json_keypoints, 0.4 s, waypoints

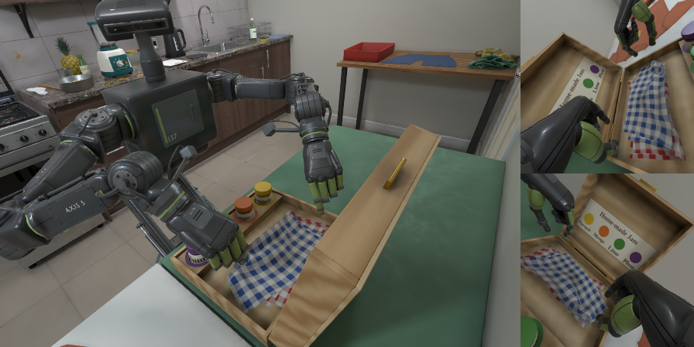R 543 -244 102, 6 13 -99, 97 23 9, 20, tips 15 22 124, 15 71 126, 7 44 74, -10 40 66, -21 39 59. L 610 -18 102, 23 -4 -97, -56 81 -17, 19, tips 15 -23 124, 15 -71 125, 6 -44 74, -10 -40 66, -21 -39 59. Base. Camera 821 -439 505, -56 61 -56, 77 63 -8
{"right": {"points": [535.6, -258.9, 220.5, 523.7, -248.3, 99.8, 562.9, -239.1, 103.6], "thumb": [14.7, 22.1, 124.2], "index": [15.1, 71.4, 125.6], "middle": [6.5, 43.5, 73.6], "ring": [-9.9, 40.1, 66.0], "little": [-21.0, 39.5, 59.2]}, "left": {"points": [582.3, -13.4, 218.8, 599.0, -2.6, 98.8, 621.1, -34.4, 105.5], "thumb": [15.3, -23.1, 123.9], "index": [15.5, -71.0, 125.5], "middle": [6.2, -43.7, 74.1], "ring": [-9.8, -40.3, 65.8], "little": [-21.3, -38.8, 59.4]}, "base": [0.0, 0.0, 0.000]}

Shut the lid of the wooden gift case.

{"right": {"points": [558.4, -327.3, 253.0, 563.6, -285.8, 138.7, 602.3, -281.6, 149.2], "thumb": [14.7, 21.8, 124.4], "index": [14.6, 71.4, 125.4], "middle": [6.5, 43.6, 73.8], "ring": [-10.0, 40.1, 66.1], "little": [-21.5, 39.5, 58.4]}, "left": {"points": [586.0, 44.2, 245.9, 597.1, 21.8, 126.8, 628.3, 1.3, 140.2], "thumb": [15.4, -22.7, 124.0], "index": [15.4, -71.2, 125.5], "middle": [6.1, -43.6, 74.1], "ring": [-9.8, -40.3, 65.9], "little": [-21.2, -38.8, 59.7]}, "base": [0.0, 0.1, 0.000]}
